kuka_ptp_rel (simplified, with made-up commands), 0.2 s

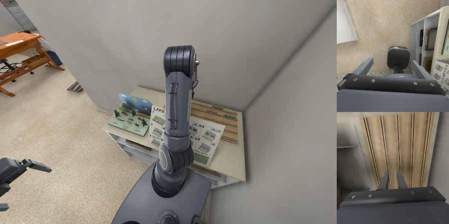R joints 33 21 -45 97 12 47 88, 204 -609 979, 1 -3 -100, 21 -98 3, 22. L joints -30 16 -12 96 -16 76 23, 420 150 1153, 0 0 -100, 0 -100 0, 110. Torso joints 582. Base. Head -58 52. Camera 12 -65 1589, 33 -52 -79, -85 -53 0

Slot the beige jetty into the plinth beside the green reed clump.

R: PTP_REL {A1 9.21, A2 2.93, A3 2.10, A4 -3.76, A5 4.93, A6 0.63, A7 -8.72}
